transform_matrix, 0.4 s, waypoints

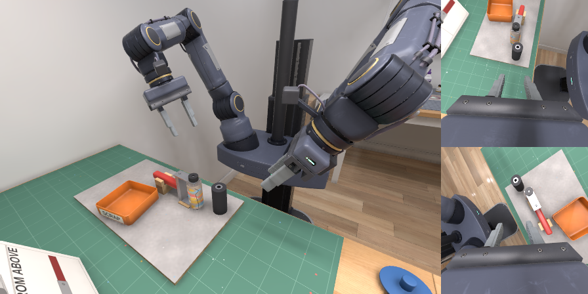R 430 -136 200, -5 40 -92, 86 -44 -24, 50. L 482 129 155, 3 -60 -80, -100 -6 1, 42. Base. Camera 814 218 396, -76 -47 -45, -51 86 -4
right matrix: 0.503 0.863 -0.054 0.430 0.804 -0.444 0.395 -0.136 0.317 -0.242 -0.917 0.200; gripper: 0.050
left matrix: 0.057 -0.998 0.029 0.482 -0.795 -0.063 -0.603 0.129 0.604 0.011 -0.797 0.155; gripper: 0.042
base: 0.000 0.000 0.000

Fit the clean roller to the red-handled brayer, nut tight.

right matrix: 0.380 0.925 -0.002 0.497 0.925 -0.380 0.003 -0.063 0.002 -0.003 -1.000 0.159
left matrix: -0.001 -1.000 -0.006 0.498 -0.820 0.004 -0.572 0.115 0.572 0.004 -0.820 0.138
